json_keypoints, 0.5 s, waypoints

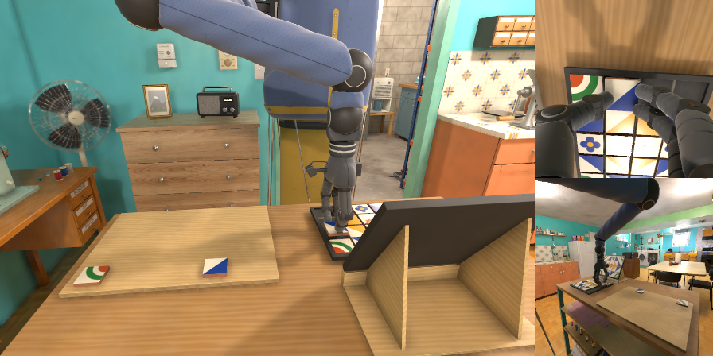R 575 67 908, 1 1 -100, -97 -24 -1, 28, tips 0 -26 177, 15 25 178, -15 25 178. Camera 1231 0 1296, -91 -15 -39, -16 99 -2
{"arm": {"points": [573.8, 66.5, 1028.3, 598.1, 73.2, 908.5, 551.4, 61.6, 908.1], "thumb": [0.0, -26.0, 176.6], "index": [15.2, 24.7, 178.1], "middle": [-15.2, 24.5, 178.2]}}

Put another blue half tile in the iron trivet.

{"arm": {"points": [573.8, 66.4, 1016.3, 591.0, 70.8, 896.4, 558.6, 63.2, 896.2], "thumb": [0.0, -11.0, 171.6], "index": [15.2, 12.8, 174.4], "middle": [-15.2, 12.8, 174.9]}}
